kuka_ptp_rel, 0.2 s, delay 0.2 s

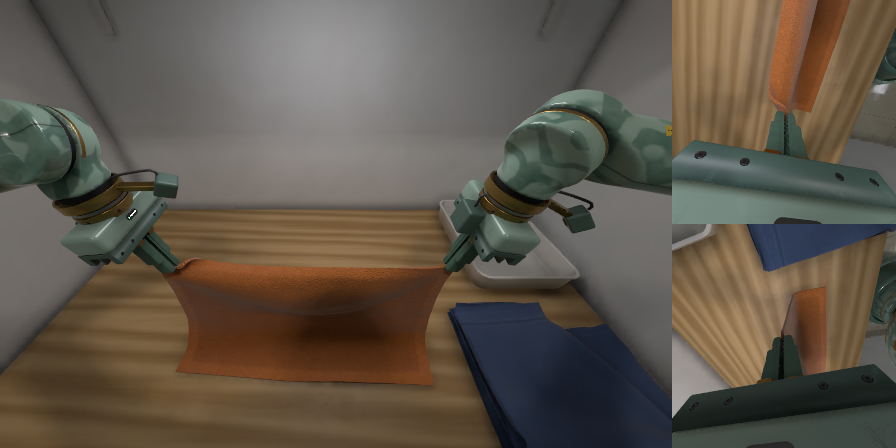R joints 116 55 -95 122 -108 97 -52, 441 -190 1011, 9 17 -98, -100 2 -9, 3. L joints 112 67 -90 120 134 -106 -5, 442 275 1007, 8 -15 -99, -100 3 -9, 3. Torso joints 266. Base. Head 0 40. Camera 181 0 1310, 76 0 -65, 0 -100 0

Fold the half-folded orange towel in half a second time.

R: PTP_REL {A1 -1.27, A2 -1.37, A3 -0.58, A4 -3.15, A5 -0.46, A6 -1.11, A7 -1.44}
R: GRIP(5.8)
L: PTP_REL {A1 -1.87, A2 -1.80, A3 0.04, A4 -3.28, A5 -1.68, A6 1.16, A7 -2.26}
L: GRIP(0.0)
